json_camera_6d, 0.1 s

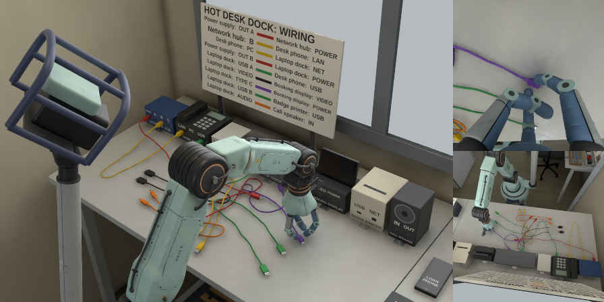R 206 227 1652, 8 82 57, 30 52 -80, 28, tips 0 29 102, 16 10 147, -17 9 146. Base. Camera 1179, -7 -81 -58
{"arm": {"position": [0.206, 0.227, 1.652], "rotation": [0.952, -0.229, 0.205, 0.298, 0.525, -0.797], "gripper": 0.028, "thumb": [0.000, 0.029, 0.102], "index": [0.016, 0.010, 0.147], "middle": [-0.017, 0.009, 0.146]}, "base": [0.000, 0.000, 0.000]}

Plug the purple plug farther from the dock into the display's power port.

{"arm": {"position": [0.207, 0.232, 1.655], "rotation": [0.951, -0.230, 0.204, 0.298, 0.525, -0.797], "gripper": 0.029, "thumb": [0.000, 0.028, 0.102], "index": [0.016, 0.010, 0.147], "middle": [-0.017, 0.009, 0.146]}, "base": [0.000, 0.000, 0.000]}
